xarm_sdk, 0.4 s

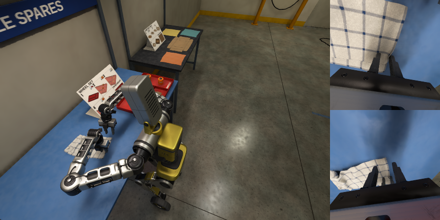R 391 35 68, -4 22 -98, -97 -26 -2, 40. L 372 154 15, 0 0 -100, -96 -26 0, 25. Base. Camera -219 475 1005, 25 -63 -74, -93 -37 0
right.set_servo_cartesian([390.9, 35.1, 67.9, -179.1, 12.8, -74.7])
right.set_gripper_position(308)
left.set_servo_cartesian([372.0, 153.9, 15.5, -180.0, 0.1, -74.8])
left.set_gripper_position(197)
base.move(0.0, 0.0, 0.0)

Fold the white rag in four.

right.set_servo_cartesian([391.1, 34.9, 67.9, -179.1, 12.8, -74.7])
left.set_servo_cartesian([375.5, 155.3, 15.5, -179.9, 0.1, -74.8])
left.set_gripper_position(162)
base.move(-0.2, 0.0, 0.0)
